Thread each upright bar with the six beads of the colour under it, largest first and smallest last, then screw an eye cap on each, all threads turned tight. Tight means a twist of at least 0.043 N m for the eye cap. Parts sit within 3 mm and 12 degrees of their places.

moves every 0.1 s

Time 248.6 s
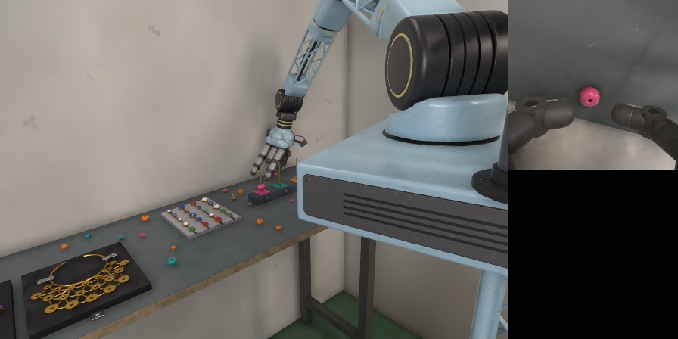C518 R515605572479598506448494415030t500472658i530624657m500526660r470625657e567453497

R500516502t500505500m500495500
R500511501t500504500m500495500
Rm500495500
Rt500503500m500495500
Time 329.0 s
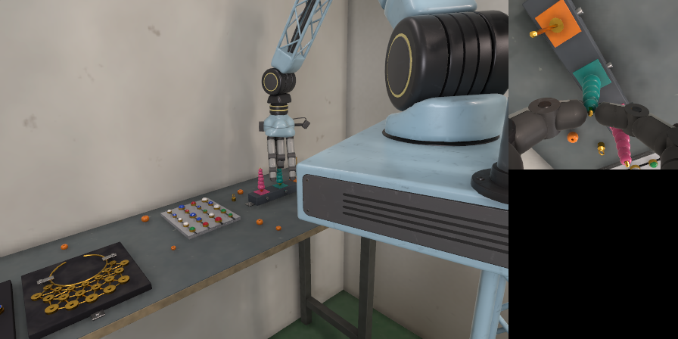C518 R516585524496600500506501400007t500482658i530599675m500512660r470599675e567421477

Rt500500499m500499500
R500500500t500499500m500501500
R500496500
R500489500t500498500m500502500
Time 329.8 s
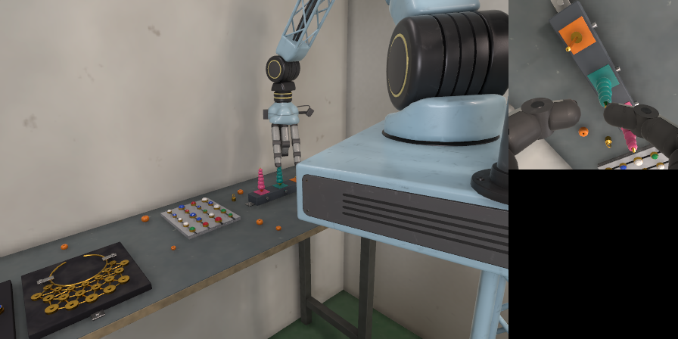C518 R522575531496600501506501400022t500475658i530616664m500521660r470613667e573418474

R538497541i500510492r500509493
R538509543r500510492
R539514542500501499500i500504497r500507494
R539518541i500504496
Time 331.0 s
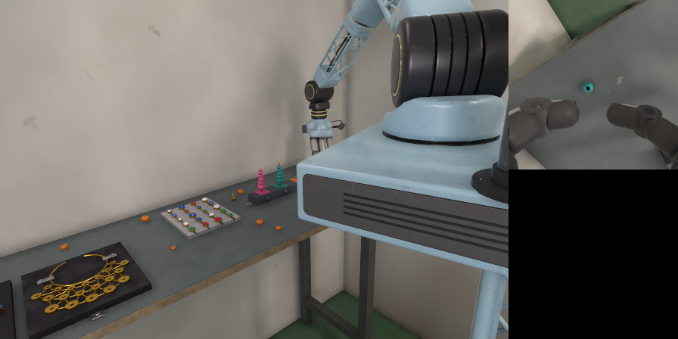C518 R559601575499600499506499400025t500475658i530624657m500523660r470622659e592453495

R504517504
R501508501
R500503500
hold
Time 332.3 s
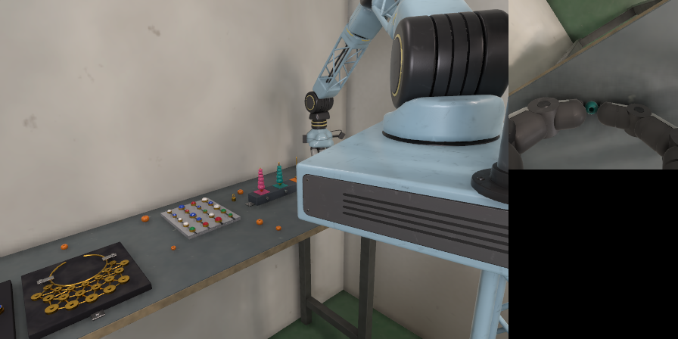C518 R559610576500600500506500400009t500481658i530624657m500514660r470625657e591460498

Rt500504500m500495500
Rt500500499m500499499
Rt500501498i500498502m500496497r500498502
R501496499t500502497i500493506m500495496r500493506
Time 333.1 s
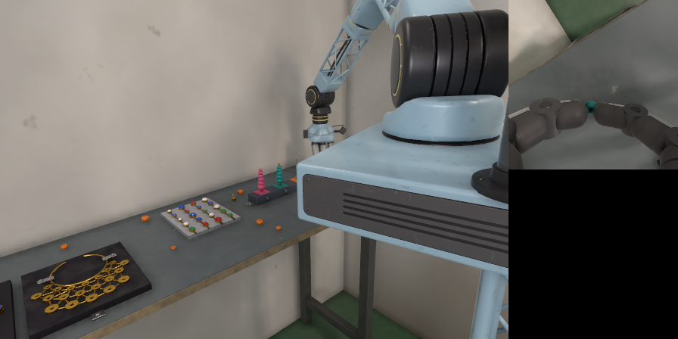C518 R559602570500600501505501400005t500483658i530615664m500511660r470615664e592451494

R485465453i500492505r500492505
R477468454i500492505r500492505
R472470456i500492505r500492505
R468471457i500492505r500492505
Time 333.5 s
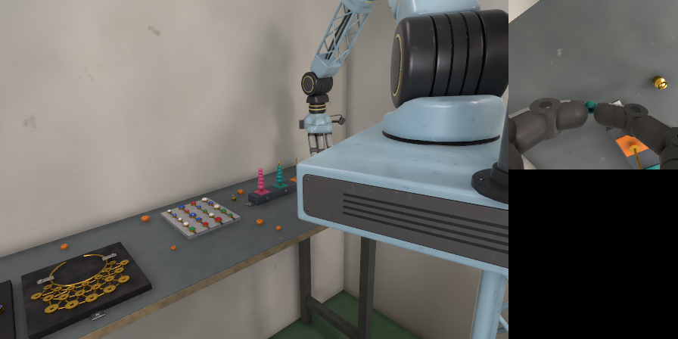C518 R554591554500600501505501400005t500483658i530607670m500511660r470607670e588432484

R466472458i500492504r500492505
R463474460
R461475461
R458477463i500496502m500495498
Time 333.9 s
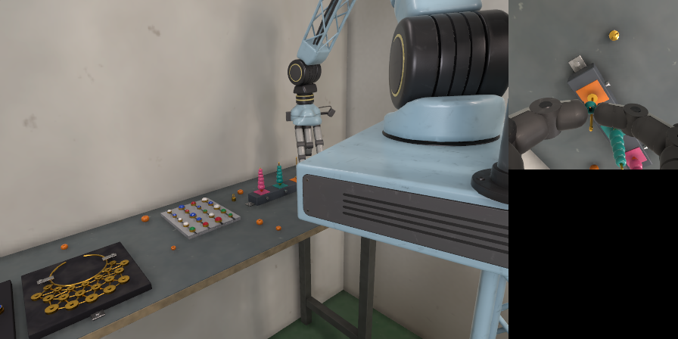C518 R539578535500600501505501400005t500483658i530598675m500511660r470599675e580419475

R455479466
R455485474
R459491485
R469499495
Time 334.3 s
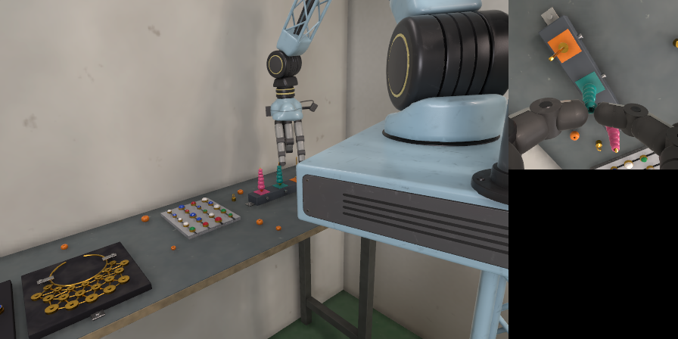C518 R522572524501600501505501400005t500483658i530595676m500511660r470598675e570412469

R480503503
R490505505
hold
R499501501
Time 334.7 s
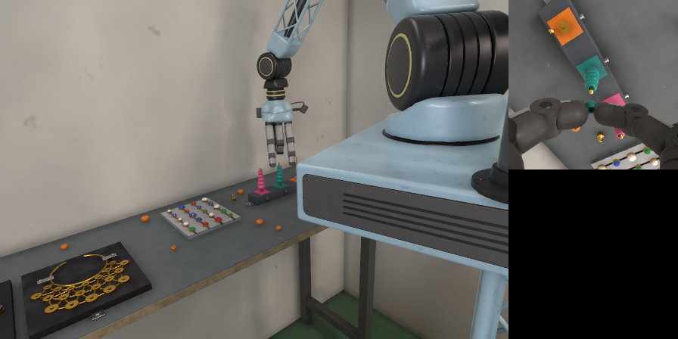C518 R516573525501600500505500400005t500483658i530595677m500511660r470598675e567415471

hold
hold
R500508500
R500516499
R500519499
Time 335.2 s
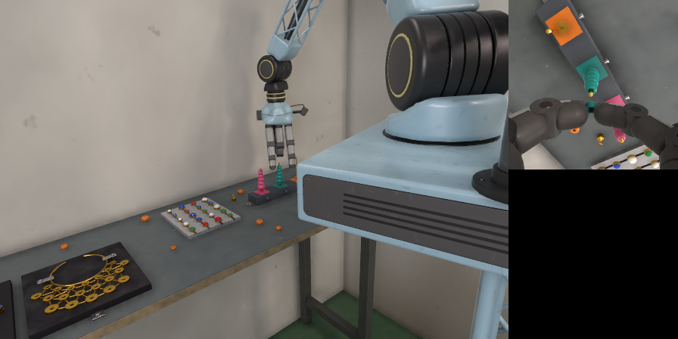C518 R516575524500600500505500400005t500483658i530595677m500511660r470598675e566416473

R500514500
R500508500
R500506500
R500505500
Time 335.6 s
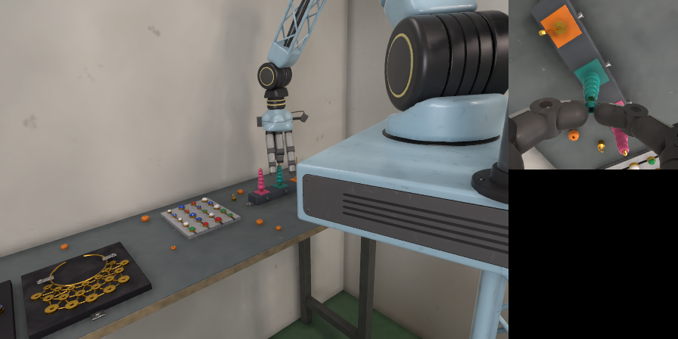C518 R516581525500600500505500400005t500483658i530595677m500511660r470598675e565419475

R500505500
R500504500
R500504500
hold
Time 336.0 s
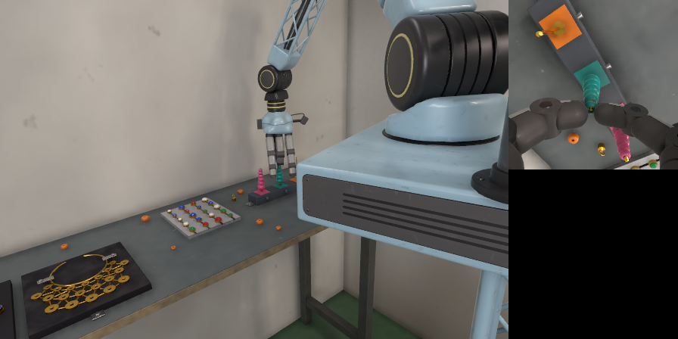C518 R516582525500600500505500400005t500483658i530595677m500511660r470598675e565420476

hold
hold
R500501499t500502499m500497498
Rt500499500m500499500
R500500500m500501500
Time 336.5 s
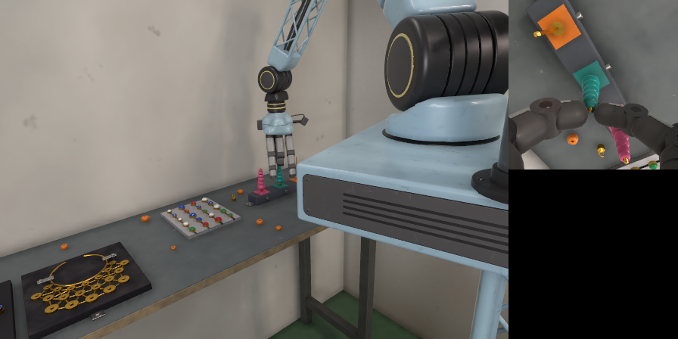C518 R516583524500600500505500400005t500483658i530595677m500511660r470598675e564420476

R500497500t500499500
R499490500t500498500i500504498m500503500r500503498
R495484498t500495500i500516491m500507500r500514491
R477484493499501502500t500492500i500519489m500510500r500520487
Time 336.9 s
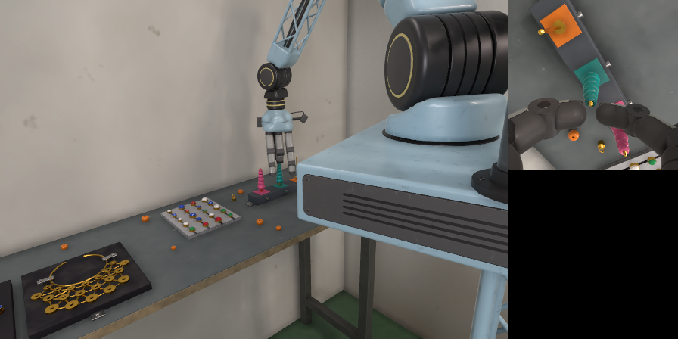C518 R516580524500600500505500400009t500481658i530599674m500514660r470602673e565418474

R458490487499502503500t500490501i500519488m500512500r500519487
R445498483499503503500t500489501i500515489m500511500r500514490
R442503482499503503500t500493501i500511491r500508493
R443506482499504504500t500497500i500508494r500505496
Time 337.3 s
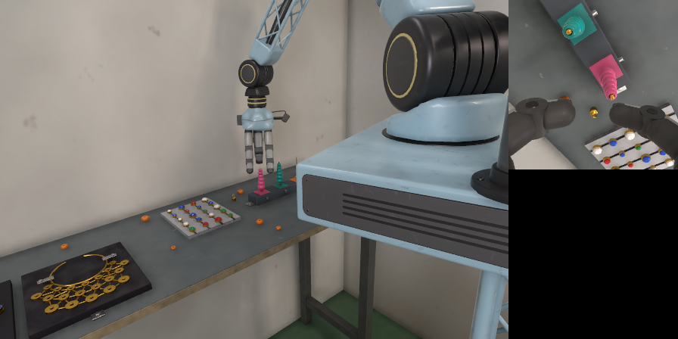C518 R497578517497600499502499400033t500470659i530620661m500526660r470623659e556418473

R444508484499504505500m500502500
R445510483499504505500t500500499i500502498r500504496
R445511482499504505500r500502498
R445512483500504505500
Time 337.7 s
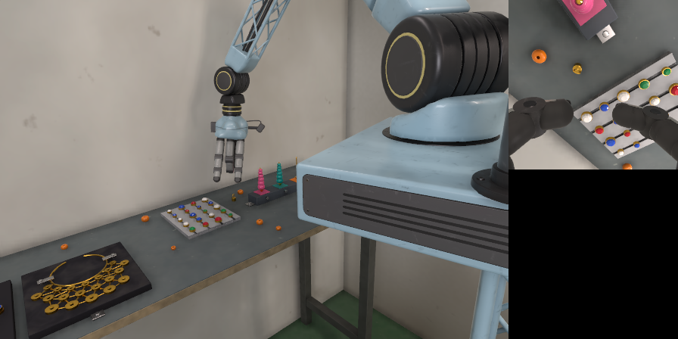C518 R477581511492600498497497400035t500470658i530624658m500528660r470623658e544423474

R445512483500504505500r500503497
R445513483499504505500
R445513483499504505500
R445514483500504505500
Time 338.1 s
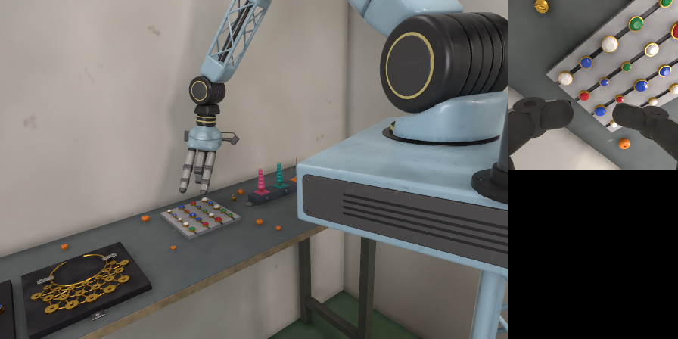C518 R453587502485599497490495401035t500470657i530624657m500528660r470622659e531429475

R445515483500504505500
R446516482500504505500
R447517483500504505500
R447518483500503504500
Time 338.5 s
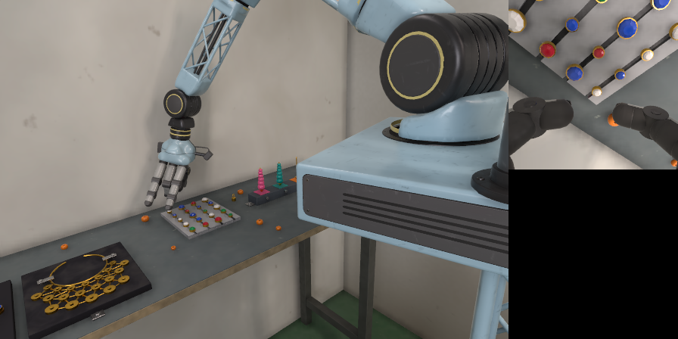C518 R431593494479598498485494401035t500470657i530624657m500528660r470622659e516436473

R448519483500503504500
R456518486500503504500
R466516490
R479513494501501502500
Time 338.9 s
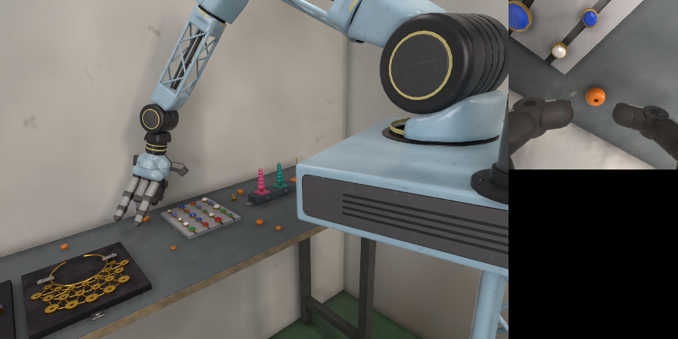C518 R413601488475597498481493402035t500470657i530624657m500528660r470622659e503445470

R487511497
R495507498
R499503500500500501500
hold
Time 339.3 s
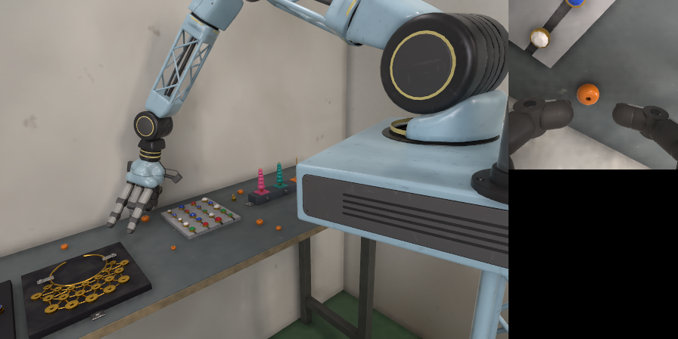C518 R409604487474596499481493402035t500470657i530624657m500528660r470622659e499448469

hold
R500499500
hold
hold
R500499500
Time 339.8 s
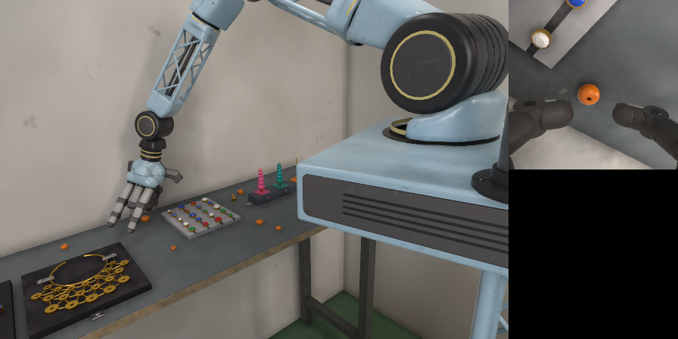C518 R410604487473596498481493402035t500470657i530624657m500528660r470622659e500448469

hold
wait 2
R500507501t500504501m500496500r500503497
R500513502500501500500t500505501m500495500
R500515501t500505500m500495500
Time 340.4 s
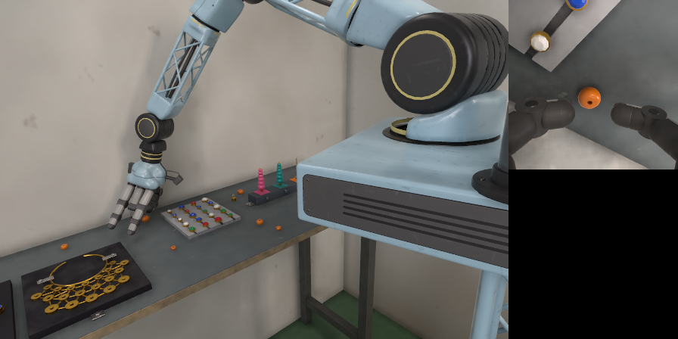C518 R410606487473596499481493402030t500472658i530624657m500526660r470622660e499449470

R500510500t500504500m500495500r500503497
Rm500495500
Rt500503500m500495500
R500500500t500503500m500495500
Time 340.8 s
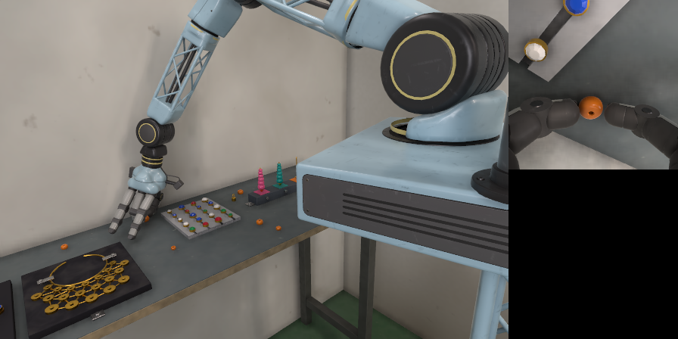C518 R410609487473596499480493402021t500475658i530624657m500520660r470621660e498451470

Rt500504500m500495500
Rt500504500m500495500
Rt500500499m500499499
R500500500t500501498i500498503m500496497r500501499
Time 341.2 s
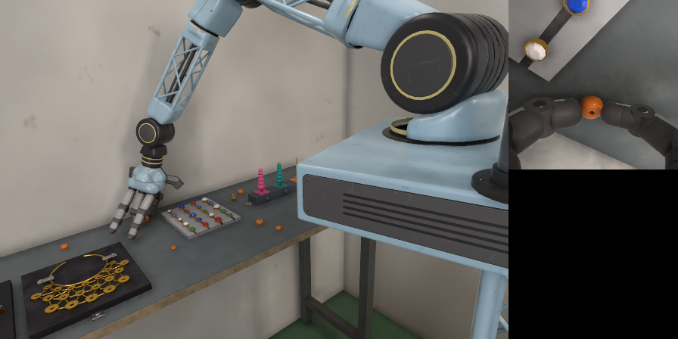C518 R410609487473596499480493402016t500477659i530624657m500517661r470621660e498451470

R500496500t500502497i500494505m500494496r500497503
R501487501t500503498i500493506m500495498r500493505
R510475504500499500500t500504498i500492506m500494498r500492506
R525467509500498500500i500492506r500492506
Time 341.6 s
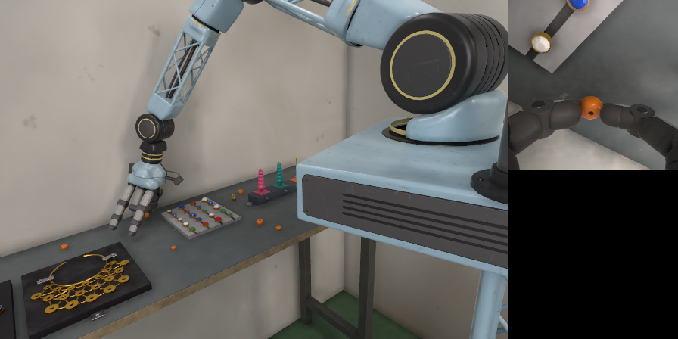C518 R411604488473596499481493402016t500477658i530618662m500516660r470614665e500448470

R539465514500497500500t500505498i500492506r500492505e538468505
R547469516500497500500i500492505r500492505e543471507
R550475518500497500500i500492505r500495503
R551479519500497500500i500492505r500494503
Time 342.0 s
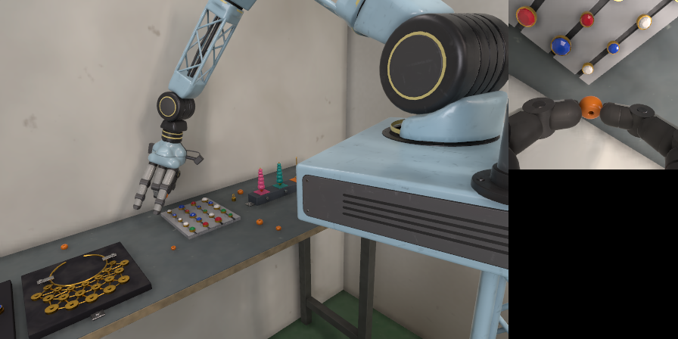C518 R427592494473596498484494401016t500477658i530608669m500516660r470606671e517436473

R553481520499497500500i500492505
R553482519499497499500i500492505r500495503
R554485519499497499500i500492504r500495502
R553485519500496500500
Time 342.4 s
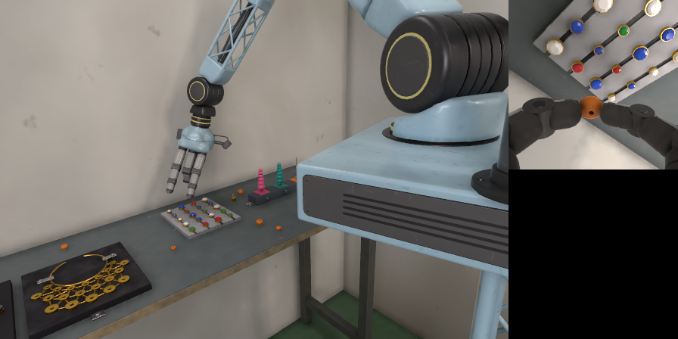C518 R448584503473596497489494401016t500477658i530599675m500516660r470600674e537429477

R554486519500496500500
R555487519500497500500i500498501r500497501
R554488519499497499500
R554489519499496500500
